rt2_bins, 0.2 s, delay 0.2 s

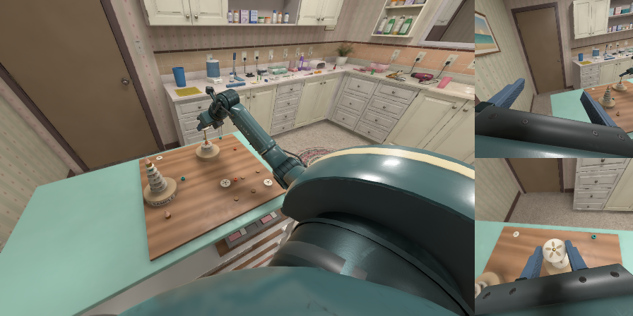R 630 -369 1032, 72 5 -70, 8 -100 0, 43. L 338 367 1315, 93 -35 -7, -35 -86 -38, 110. Base. Head -43 40. Camera 91 -58 1362, 56 -52 -64, -68 -73 0

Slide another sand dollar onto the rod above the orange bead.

0 128 128 107 128 128 128 160 128 128 128 128 128 128 0 128 128 128 128 128
